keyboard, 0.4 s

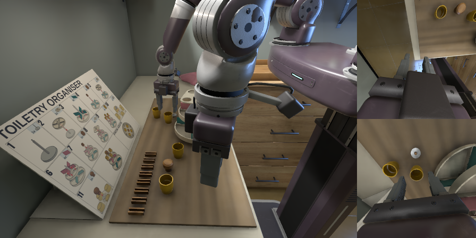R -55 366 690, 0 100 0, 95 0 -30, 59. L 54 238 219, 0 100 0, 34 0 94, 36. Base. Camera 449, -1 52 85, 100 2 0

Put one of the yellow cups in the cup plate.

R> d1 f26
